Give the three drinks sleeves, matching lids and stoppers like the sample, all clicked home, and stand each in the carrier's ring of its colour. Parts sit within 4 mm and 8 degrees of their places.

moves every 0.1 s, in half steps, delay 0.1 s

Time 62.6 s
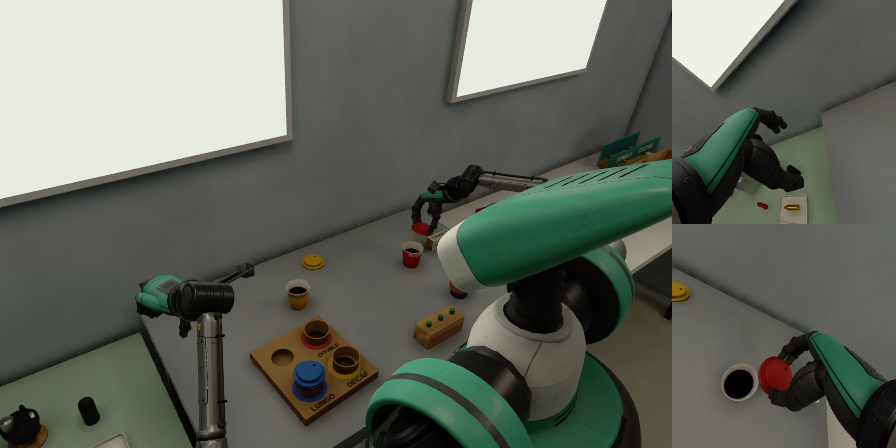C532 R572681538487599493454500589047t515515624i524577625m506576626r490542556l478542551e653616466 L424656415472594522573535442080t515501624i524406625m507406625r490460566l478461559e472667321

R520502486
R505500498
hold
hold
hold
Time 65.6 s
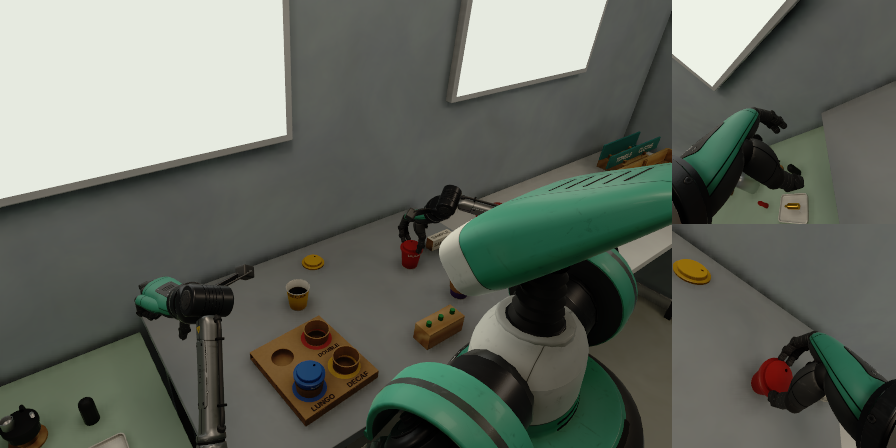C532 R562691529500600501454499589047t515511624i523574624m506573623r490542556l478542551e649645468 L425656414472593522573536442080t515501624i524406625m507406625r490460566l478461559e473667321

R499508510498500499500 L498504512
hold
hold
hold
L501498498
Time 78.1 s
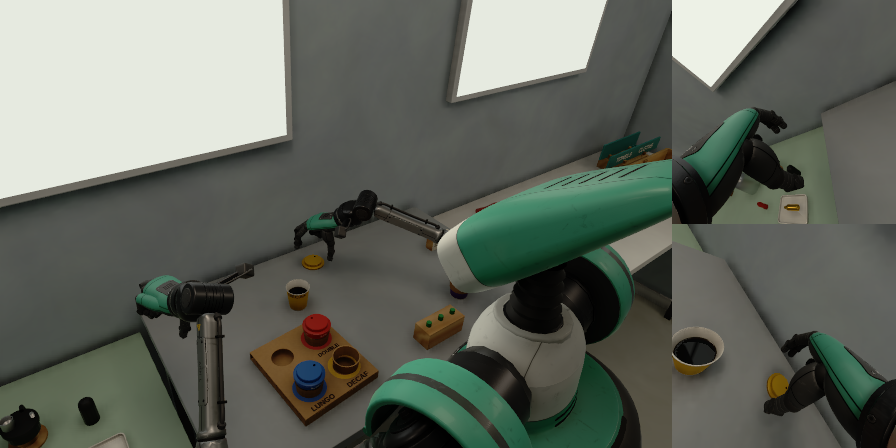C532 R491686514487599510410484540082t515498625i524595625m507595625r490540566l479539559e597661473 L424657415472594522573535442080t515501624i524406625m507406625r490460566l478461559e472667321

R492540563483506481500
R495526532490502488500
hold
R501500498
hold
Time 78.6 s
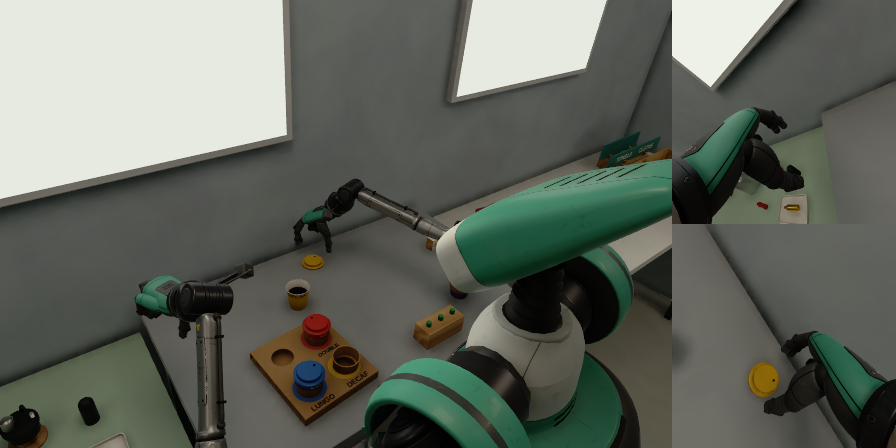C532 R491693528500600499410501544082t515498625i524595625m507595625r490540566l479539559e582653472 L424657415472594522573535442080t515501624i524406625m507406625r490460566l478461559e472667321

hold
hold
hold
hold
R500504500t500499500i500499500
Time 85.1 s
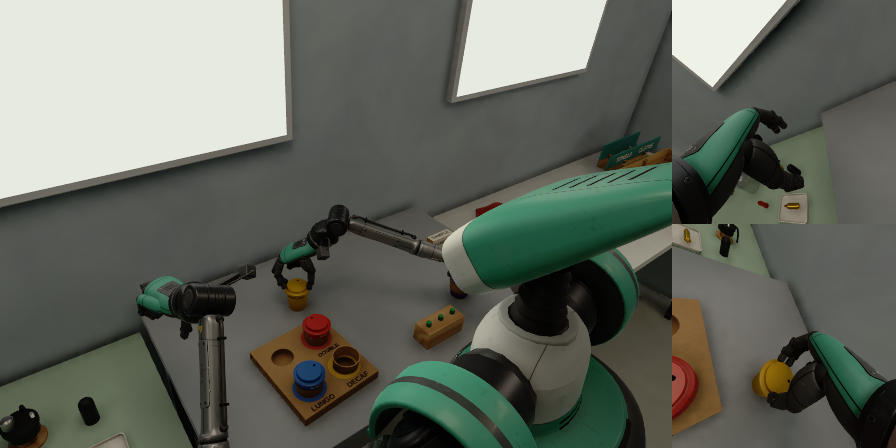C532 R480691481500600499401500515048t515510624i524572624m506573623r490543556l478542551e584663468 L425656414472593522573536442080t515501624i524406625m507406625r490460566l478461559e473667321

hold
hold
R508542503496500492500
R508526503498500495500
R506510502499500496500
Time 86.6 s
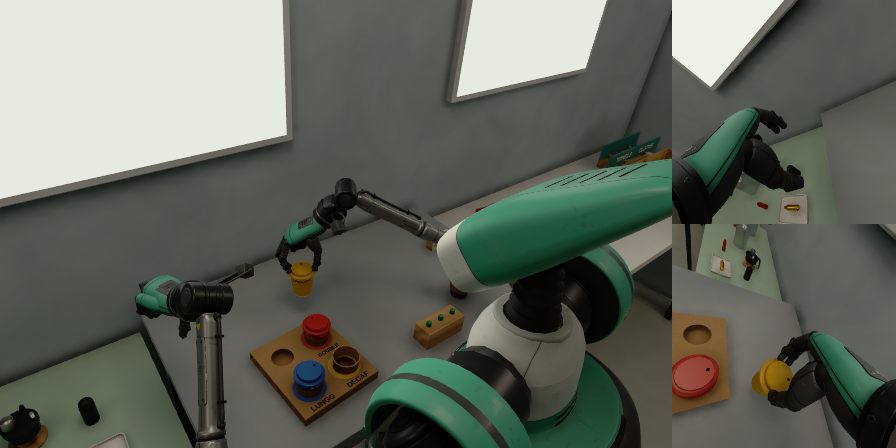C532 R485671473500600500400500495047t515513625i524575626m506575625r490543556l478542551e586657472 L424657415472594522573535442080t515501624i524406625m507406625r490460566l478461559e473667321

R553474411498466499500
R554486409498464499500
R554494409498464499500
R554500407498464499500
R554508407498466499500
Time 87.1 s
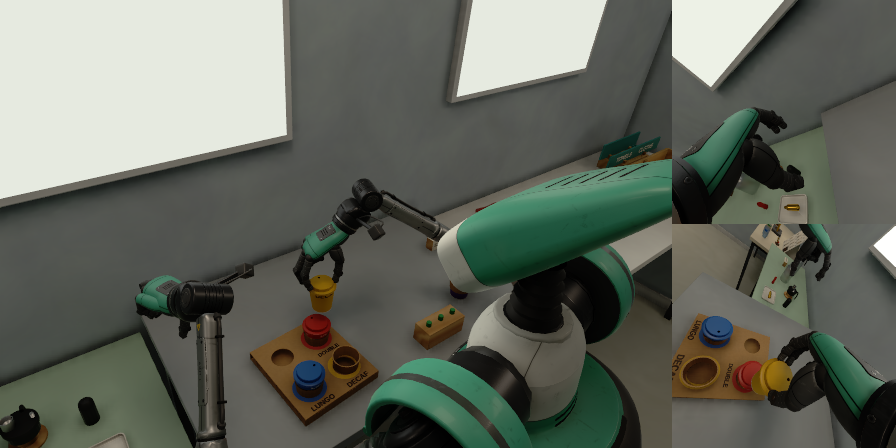C532 R499664450500600500406500465047t515513625i524575626m506575625r490543556l478542551e591659472 L424657415473594522573535442080t515501624i524406625m507406625r490460566l478461559e473667321

R551522410499468497500
R549536418499468497500
R534550440498472499500
R521556465498480499500
R510538484498490499500
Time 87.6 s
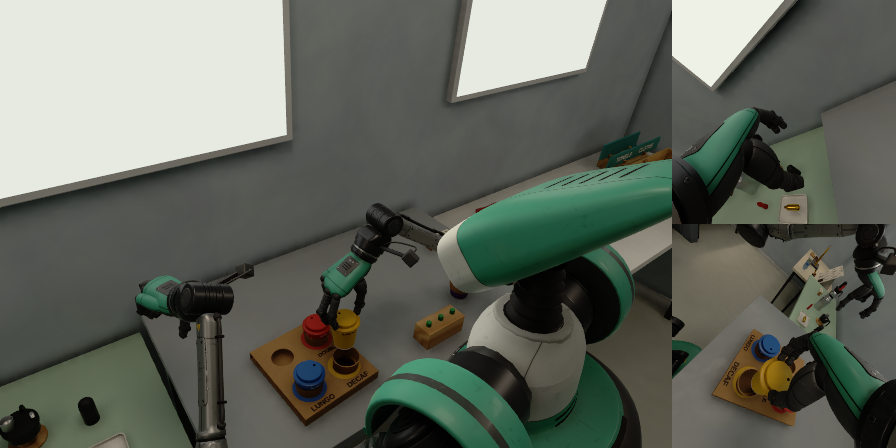C532 R511671429500600500420500440047t515513625i524575626m506575625r490543556l478542551e596665470 L424657415472594522573535442080t515501624i524406625m507406625r490460566l478461559e473667321

R504514495500496500500
hold
hold
hold
Rt501512499m500493498
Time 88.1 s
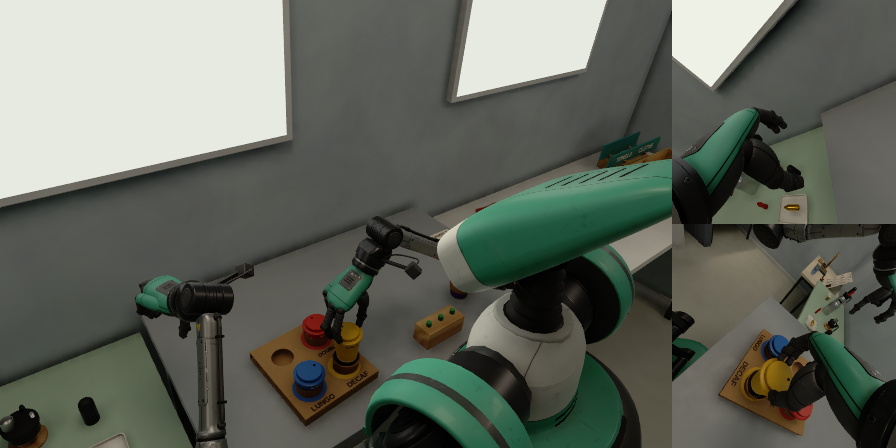C532 R512676427500600500423500436047t515513625i524575626m506575625r490543556l478542551e598667469 L424657415472594522573535442080t515501624i524406625m507406625r490460566l478461559e473667321

hold
R500502500
R498516499
R496528499
R498532499
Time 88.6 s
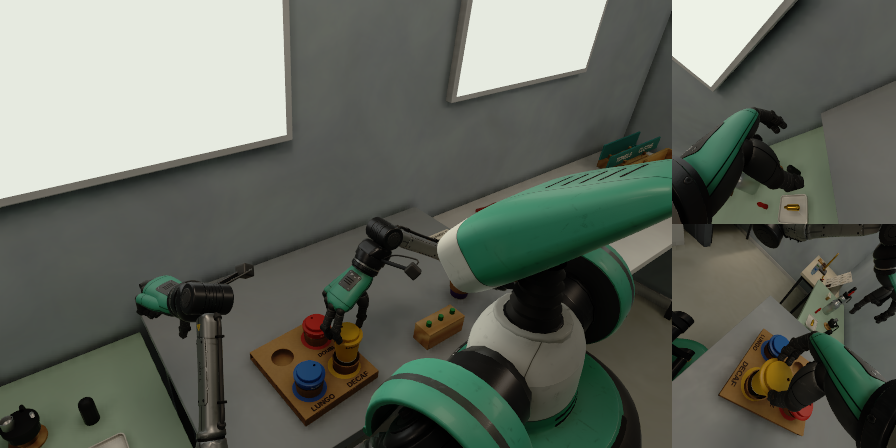C532 R511678427500600499423500436047t516513625i524574626m506575625r490543556l478542551e598667469 L424657415472594522573535442080t515501624i524406625m507406625r490460566l478461559e473667321

R500528500
R502516501
R500504500
R494500494
R491500490
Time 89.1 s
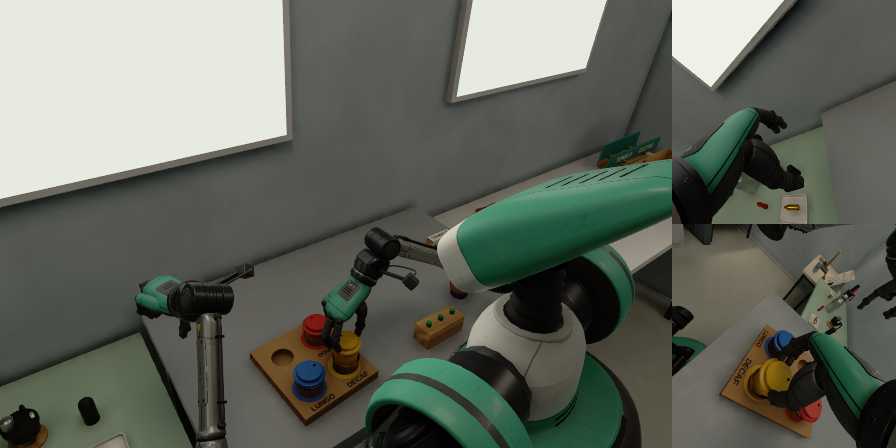C532 R511683427500600499423500436047t516513625i524574626m506574625r490543556l478542551e600669468 L424657415472594522573535442080t515501624i524406625m507406625r490460566l478461559e473667321

R494498494
R497494497
R500484500
R502474501
R505464504
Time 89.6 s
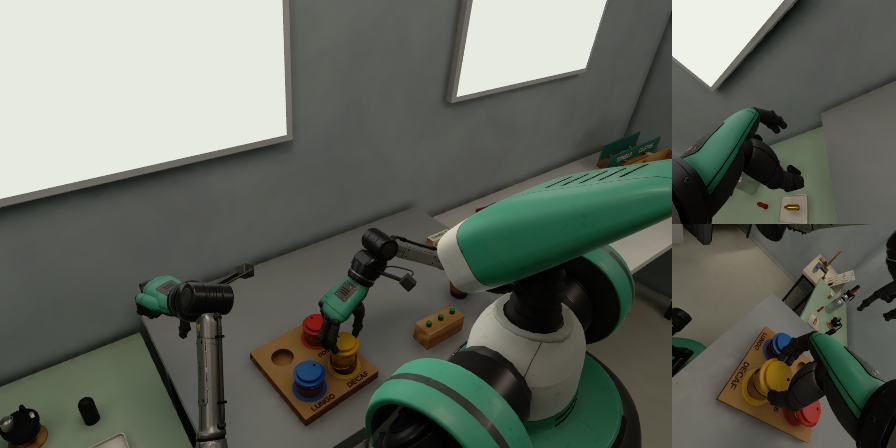C532 R510682426500600499423500436047t516512625i524574626m506574625r490543556l478542551e598669468 L424657415472594522573535442080t515501624i524406625m507406625r490460566l478461559e473667321

R505464504
R503478503
hold
hold
hold
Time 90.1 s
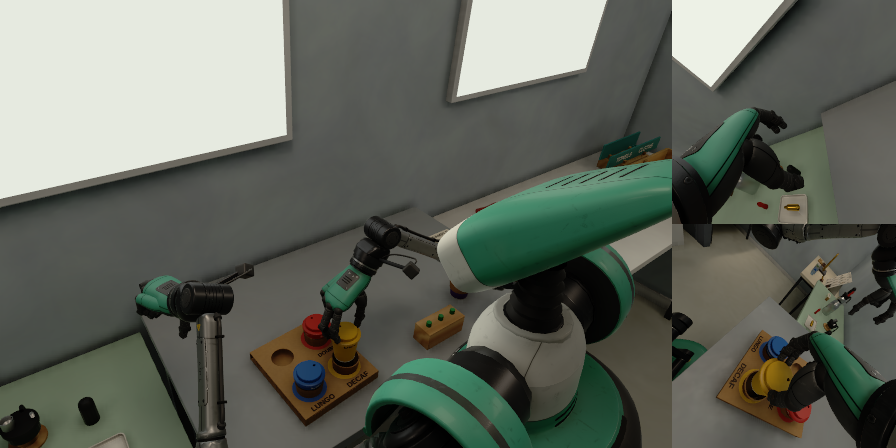C532 R511676426500600499423500436047t516512625i524574626m506574625r490543556l478542551e597667469 L424657415472594522573535442080t515501624i524406625m507406625r490460566l478461559e473667321

hold
hold
hold
R502516501
R504532499
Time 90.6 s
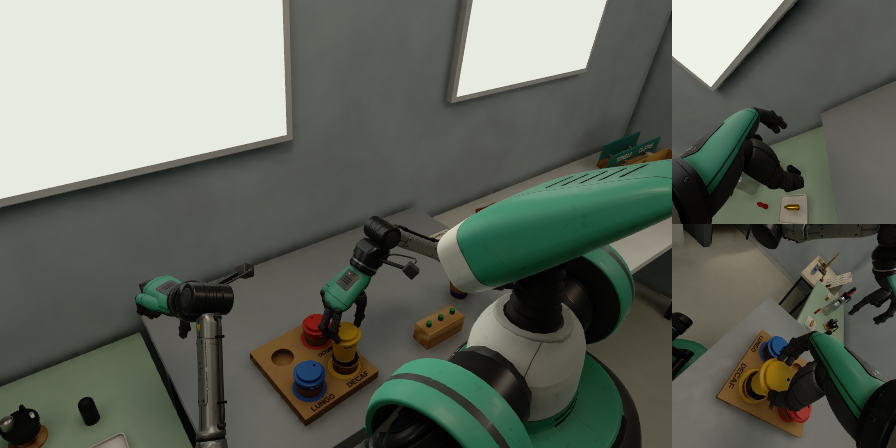C532 R510676426500600499423500436047t516512625i524574626m506574625r490543556l478542551e597667469 L424657415472594522573535442080t515501624i524406625m507406625r490460566l478461559e473667321

R504536499
R503530499
R500518500
Rt499513499
R496500499
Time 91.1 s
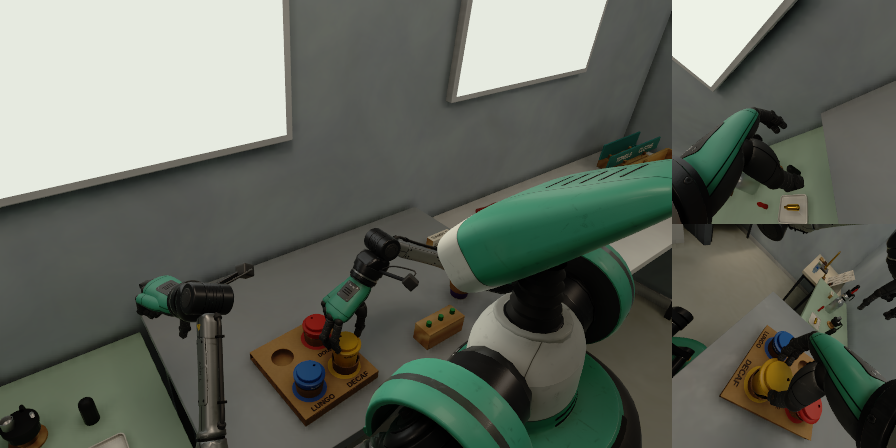C532 R511683426500600499423500436047t516512625i524574626m506574625r490543556l478542551e600669468 L424657415472594522573535442080t515501624i524406625m507406625r490460566l478461559e473667321

R493498495
R493498495
R497496497
R501486498
R504474501
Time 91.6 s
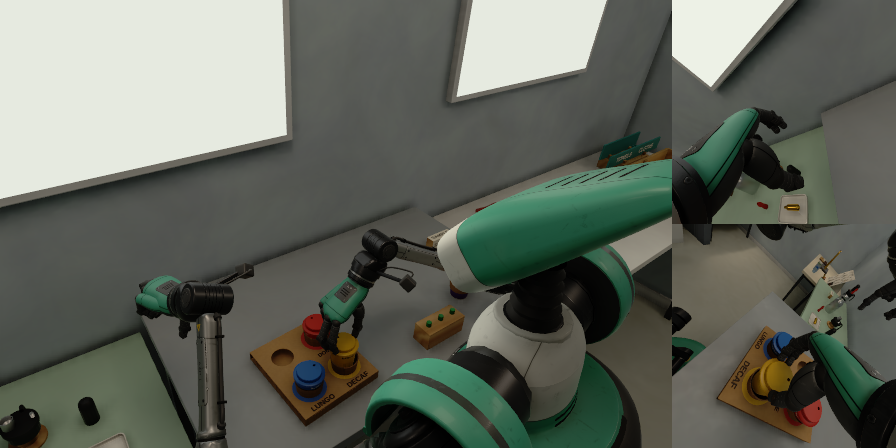C532 R510683426500600499423500436047t515512625i524574625m506574625r490543556l478542551e599669468 L424657415472594522573535442080t515501624i524406625m507406625r490460566l478461559e473667321

R505464504
R505464504
R504476501
Rt501513499m500493498
hold
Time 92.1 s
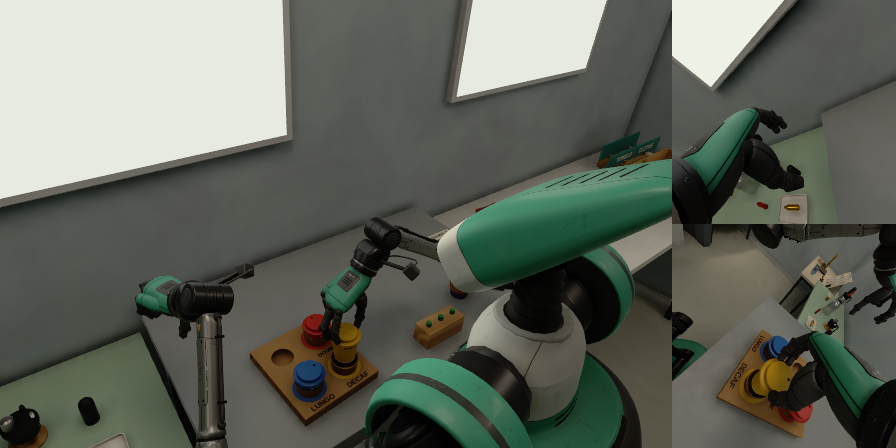C532 R511676426500600500423500436047t515512625i524574626m506574625r490543556l478542551e597667469 L424657415472594522573535442080t515501624i524406625m507406625r490460566l478461559e473667321

hold
hold
hold
hold
R501516498
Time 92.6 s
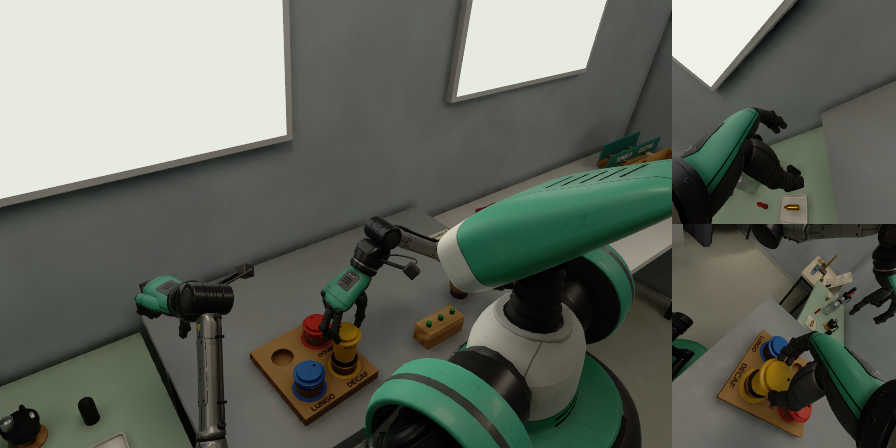C532 R511676426500600499423500436047t515512625i524574625m506574624r490543556l478542551e597667469 L424657415472594522573535442080t515501624i524406625m507406625r490460566l478461559e473667321

R501534498
R501544498
R502544501
R500538500
R500534500
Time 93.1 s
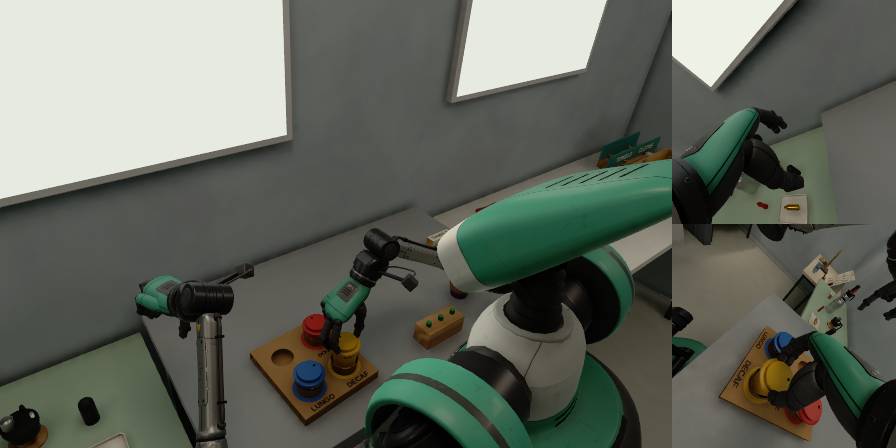C532 R511684426500600499423500436047t515512625i524574625m506574624r490543556l478542551e600670468 L424657415472594522573535442080t515501624i524406625m507406625r490460566l478461559e473667321

R500524500
R502516501
hold
hold
hold
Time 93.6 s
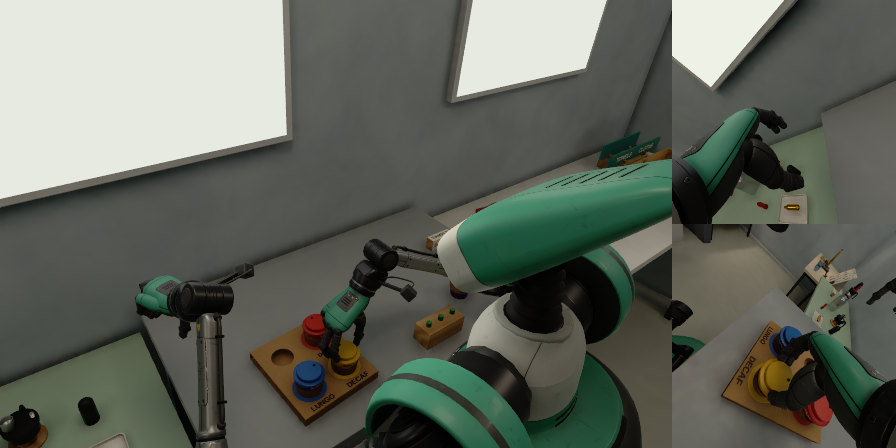C532 R511690426500600499423500436047t515512625i524574625m506574624r490543556l478542551e602671467 L424657415472594522573535442080t515501624i524406625m507406625r490460566l478461559e473667321

hold
hold
hold
hold
hold
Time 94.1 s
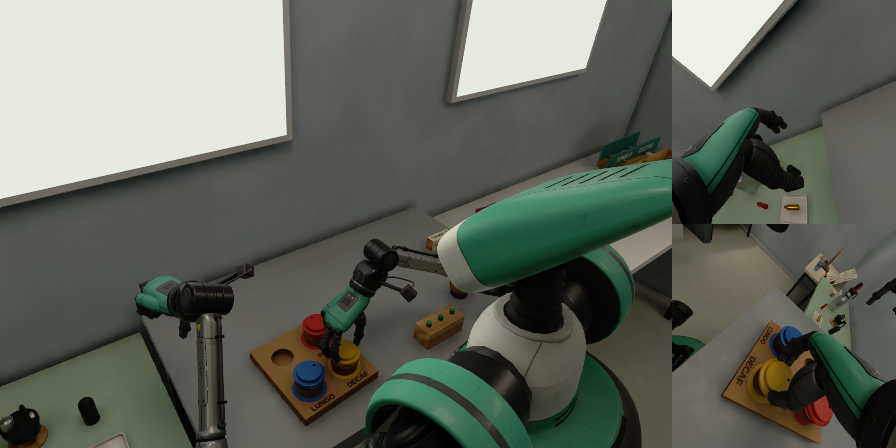C532 R511690426500600499423500436047t515512625i524574625m506574624r490543556l478542551e602671467 L424657415472594522573535442080t515501624i524406625m507406625r490460566l478461559e473667321

hold
hold
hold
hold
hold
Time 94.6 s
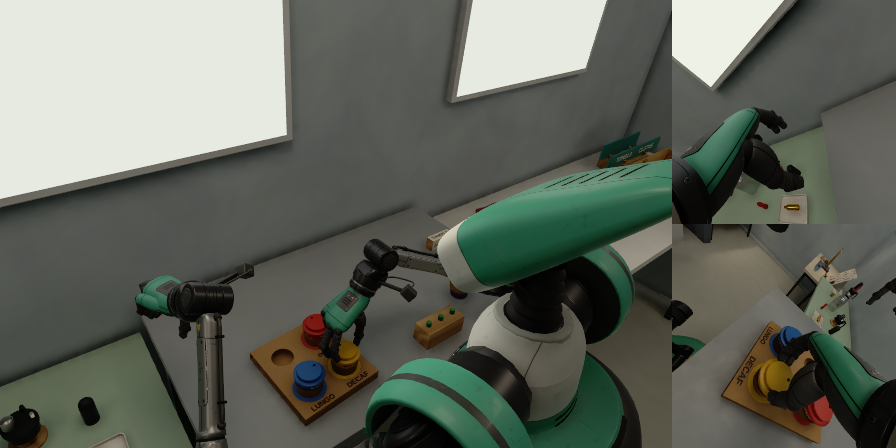C532 R511690426500600499423500436047t515512625i524574625m506574624r490543556l478542551e602671467 L424657415472594522573535442080t515501624i524406625m507406625r490460566l478461559e473667321

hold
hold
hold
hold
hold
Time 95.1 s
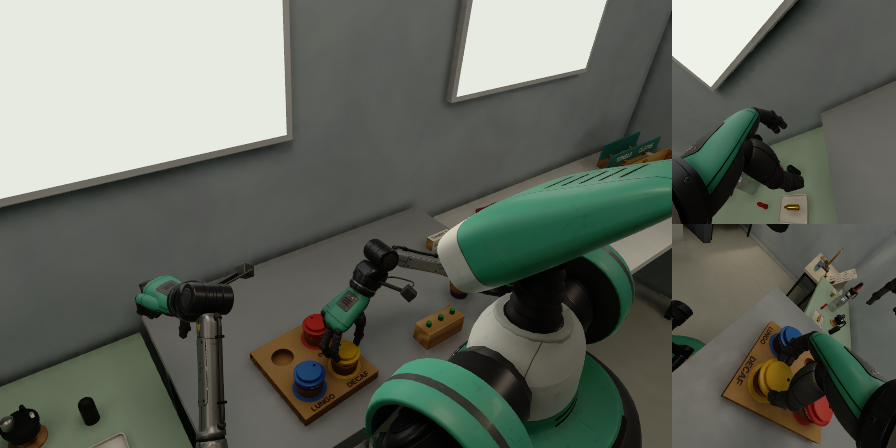C532 R511690426500600499423500436047t515512625i524574625m506574624r490543556l478542551e602671467 L424657415472594522573535442080t515501624i524406625m507406625r490460566l478461559e473667321

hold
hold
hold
Rt502513499m499493498
hold
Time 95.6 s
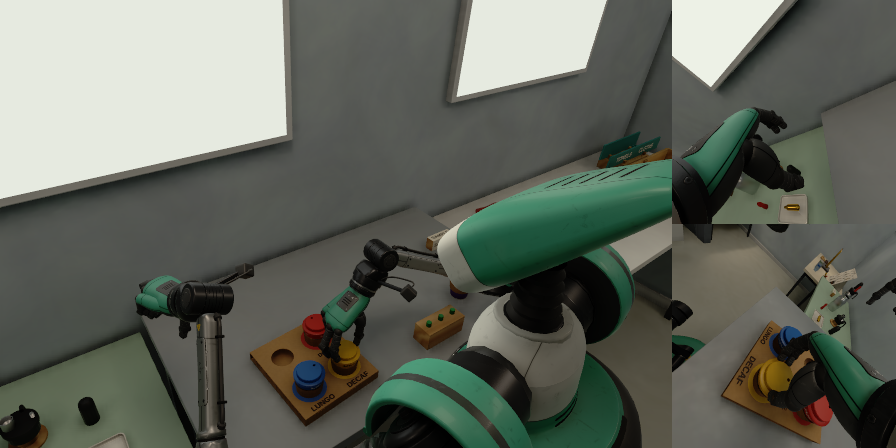C532 R511690426500600499423500436047t515512625i524574625m506574624r490543556l478542551e602671467 L424657415472594522573535442080t515501624i524406625m507406625r490460566l478461559e473667321

hold
hold
hold
Rt500514498
hold
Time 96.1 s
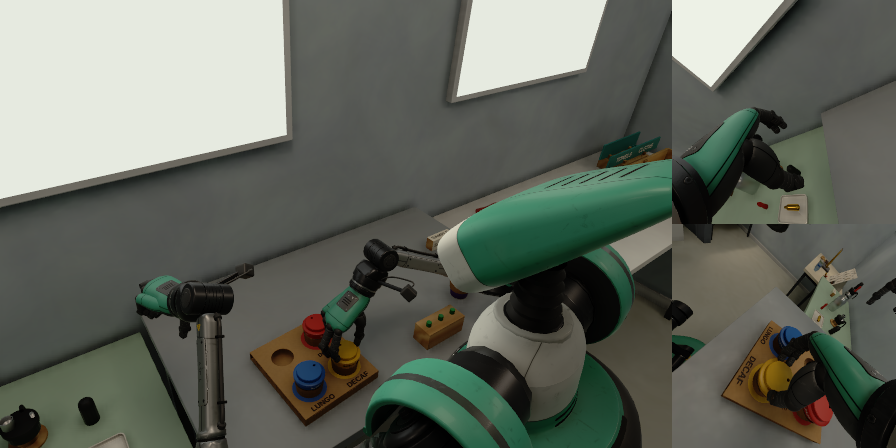C532 R511690426500600499423500436047t516512625i524574625m506574624r490543556l478542551e602671467 L424657415472594522573535442080t515501624i524406625m507406625r490460566l478461559e473667321

hold
Rt499508499i500496499m500496499
R500498500t500501500i500499500m500499500
R500496500t500499500i500501500m500501500
Rt500499500i500502500m500502500
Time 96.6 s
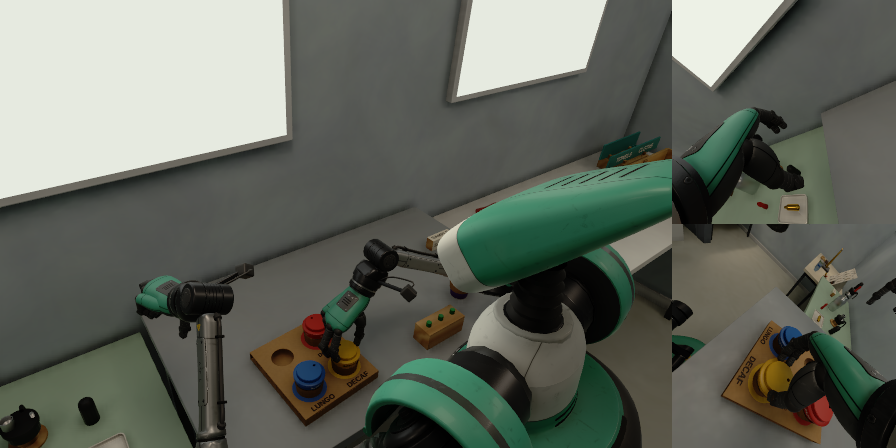C532 R511690426500600499423500436048t516512624i524574625m506574624r490543556l478542551e602671467 L424657415472594522573535442080t515501624i524406625m507406625r490460566l478461559e473667321

R501496498t500498500i500503500m500502500
R499490502499502502500t500497500i500503500m500502500
R499474521501508504500t500496500i500508500m500506500r500498502l500499502
R497460545503518510500t500499500r500499504l500499503
R496458571504526512500t499501500m500505501r500498507l501498506
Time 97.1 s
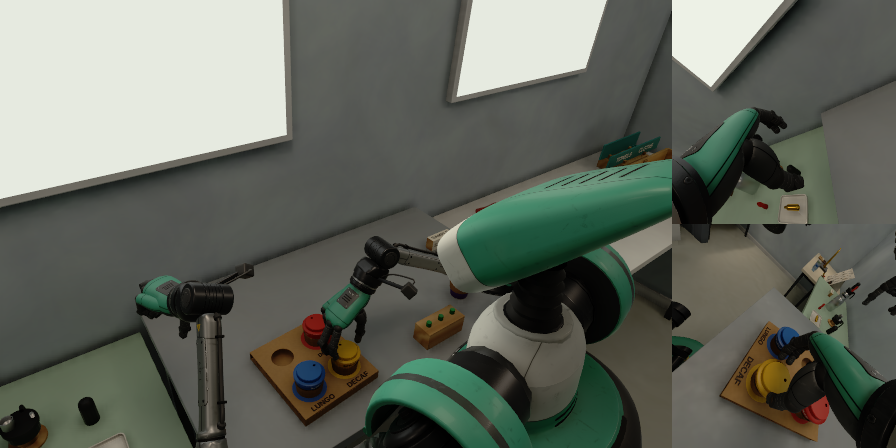C532 R511687428499600500421499438056t516508624i524579625m506578624r490543556l478541551e603671467 L424657415472594522573535442080t515501624i524406625m507406625r490460566l478461559e473667321

R494466587503532516500t499503500i500501500l500500504
R494474594505534517500r500500504l500500502
R495480592505536517500r500500502l500500502
R493482591505536517500m501500500r500500502
R493484591506536519500r500500502
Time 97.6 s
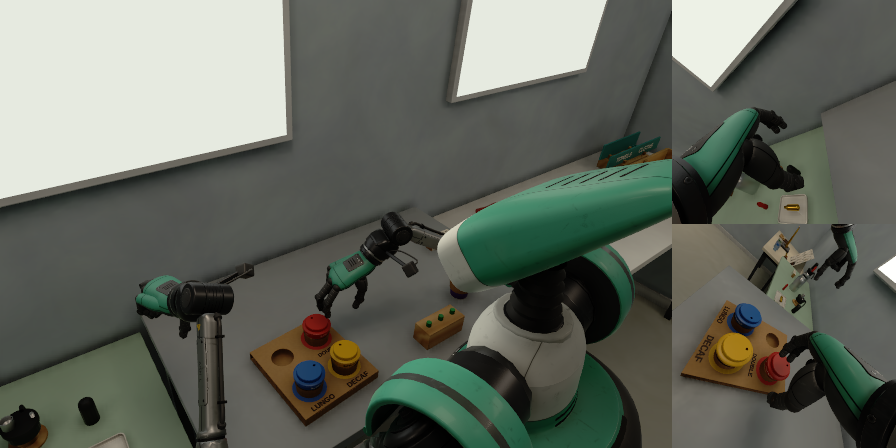C532 R509679449486599505408489462058t515510624i524583625m506583625r490541563l478540556e613666470 L424657415472594522573535442080t515501624i524406625m507406625r490460566l478461559e473667321

R492486593506536519500r500500502l500500502
R494488594507534517500r500499501
R494496587505530515500
R495504575504526512500l501499501
R495504545
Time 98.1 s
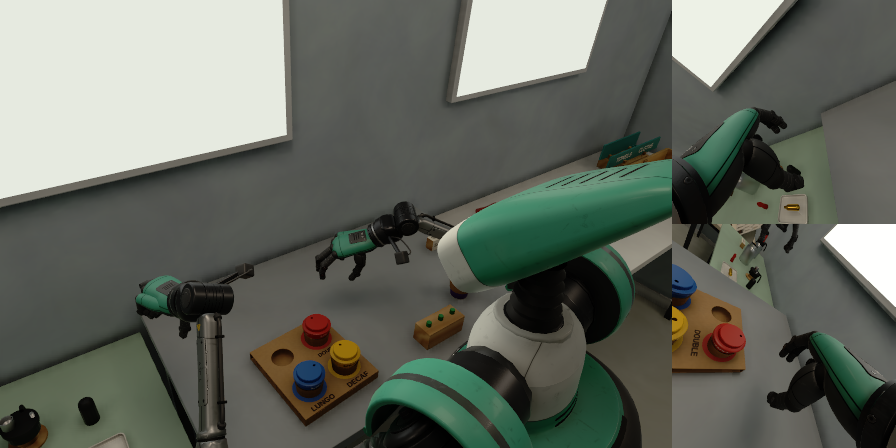C532 R507675474474595516404475491058t515510624i524583625m507583625r490540566l478540559e621665470 L424657415472594522573535442080t515501624i524406625m507406625r490460566l478461559e473667321

R498502516501506503500
hold
hold
hold
hold
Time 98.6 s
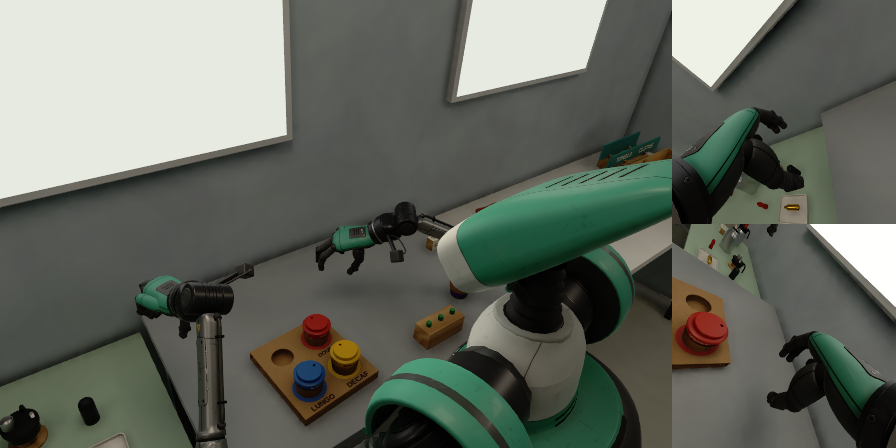C532 R506676480472594519404472497058t515510624i524583625m507583625r490540566l479539560e622665470 L424657415472594522573535442080t515501624i524406625m507406625r490460566l478461559e473667321

hold
B499501499
B495505496
B489511490
R500496494 B482518483
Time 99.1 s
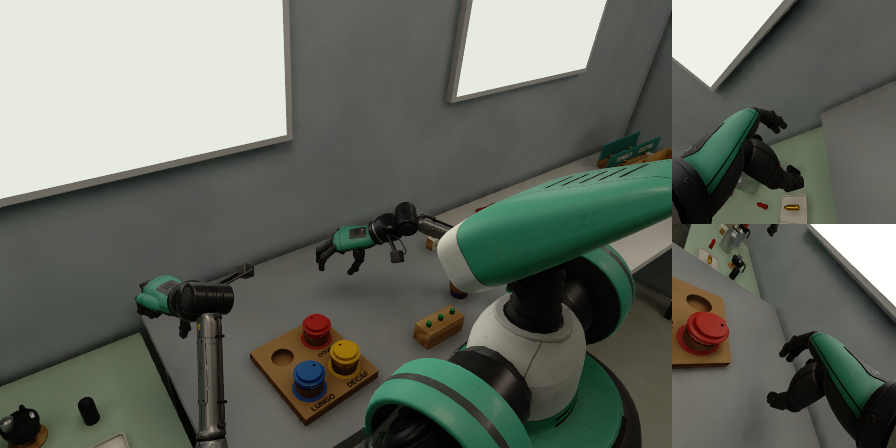C532 R507676480473594519404472498058t515510624i524583625m507583625r490540566l479539560e623665468 L424657415473594522573535441080t515501624i524406625m507406625r490460566l478461559e472667320

B475525477
B470531473
B466535470
B465536468
B465536468
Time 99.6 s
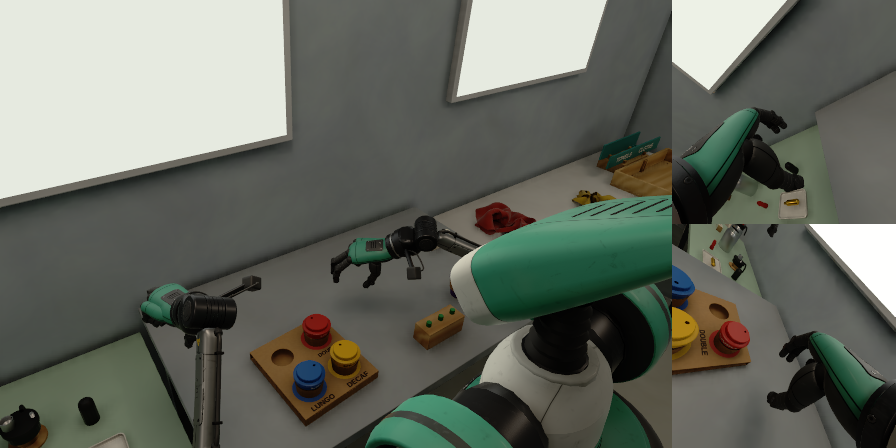C532 R517676466474594521404472506058t515510624i524583625m507583625r490540566l479539560e631665445 L430656409474594524568535435080t515501624i524406625m507406625r490460566l478461559e469667311

B466535469
B469532471
B473528475
B478522480
B484515486
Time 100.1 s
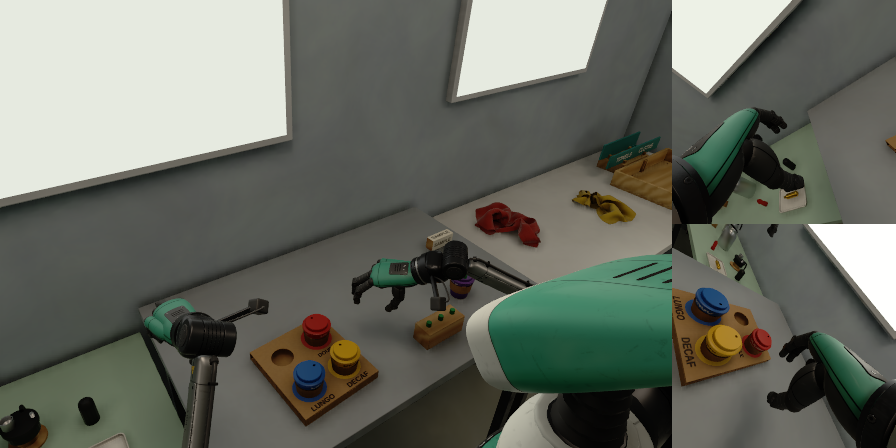C532 R528676446477594524405472516058t515510624i524583625m507583625r490540566l479539560e640665415 L435656399477594527560535429080t515501624i524406625m507406625r490460566l478461559e464667298

B492508492
hold
hold
hold
hold
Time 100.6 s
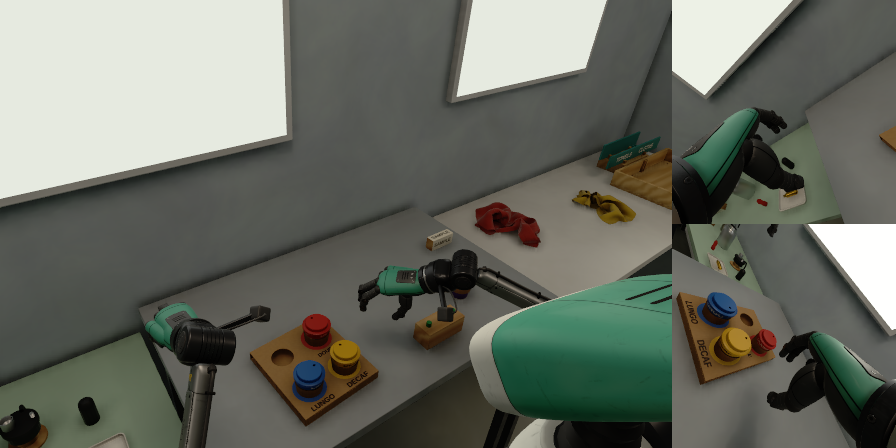C532 R531676442477594524406472519058t515510624i524583625m507583625r490540566l479539560e641665407 L436657398478594527558535427080t515501624i524406625m507406625r490460566l478461559e463667295

hold
hold
hold
hold
hold
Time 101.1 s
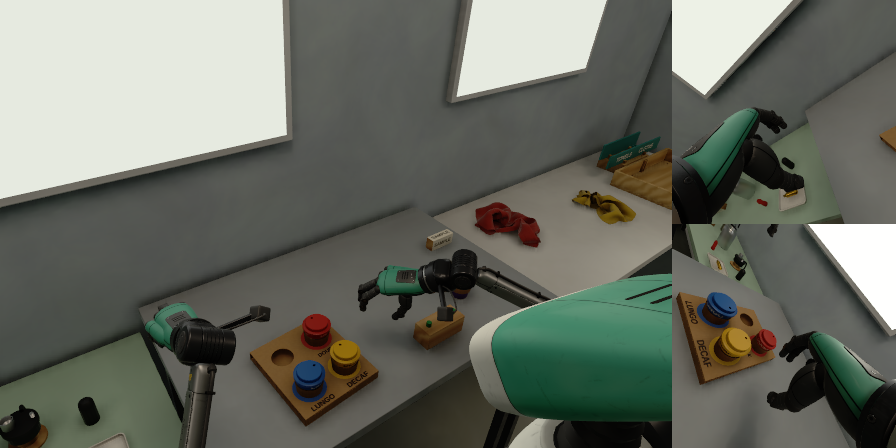C532 R531676442477594524406472519058t515510624i524583625m507583625r490540566l479539560e641665407 L436657398478594528558535427080t515501624i524406625m507406625r490460566l478461559e463667295

hold
hold
hold
hold
R522490510498508499500t500501500i500499500m500499500
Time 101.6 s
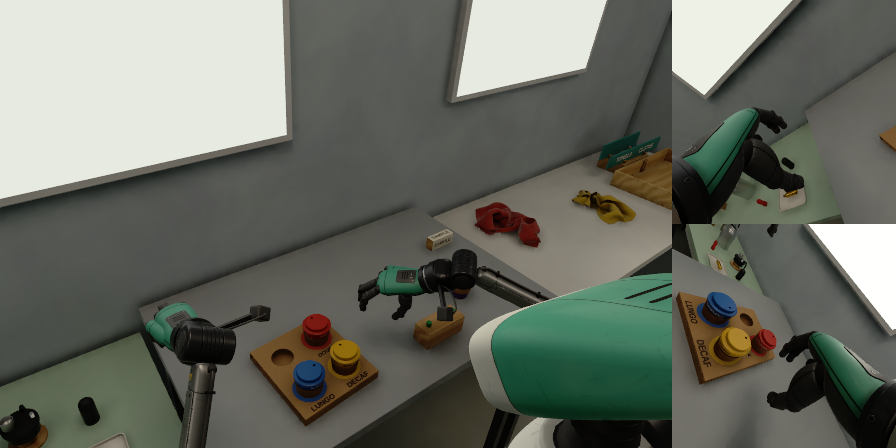C532 R531676442477594524406472519058t515510624i524583625m507583625r490540566l479539560e641665407 L436657398478594528558535427080t515501624i524406625m507406625r490460566l478461559e463667295

R548480521494516498500t500505500i500495500m500495500
R573484533494522498500
R588498540494528500500t500504500i500495500m500495500
R595508542492532499500t500504500i500496500m500496500
R595512544491532497500t500501500i500499500m500499500
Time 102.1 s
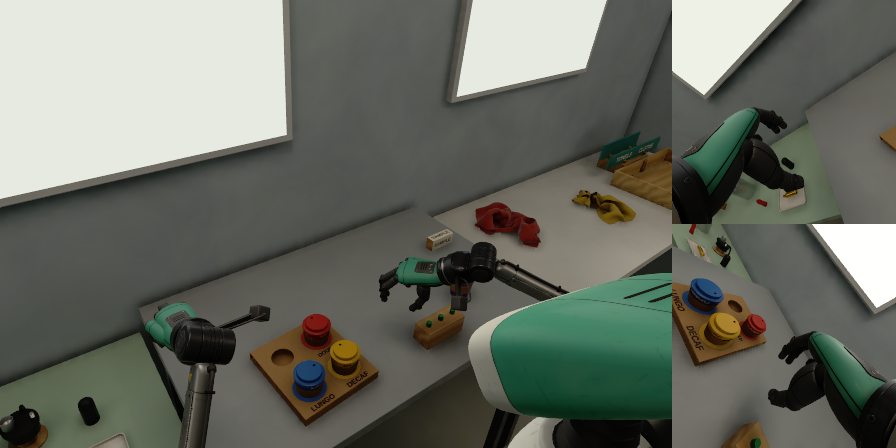C532 R545674448481595524410474534049t515514625i524578625m507578625r490540566l479539560e652660405 L436657398478594528558535427080t515501624i524406625m507406625r490460566l478461559e463667295

R593514544491532495500t500505499i500497499m500497499r500501499l500500499
R591516543489532494500t500501500i500499500m500499500r500501500l500500499
R583516540484528492500t500503500i500498500m500498500
R572516536479524488500t500500501i500500501m500500501r500500501l500500501
R559520532473520486500
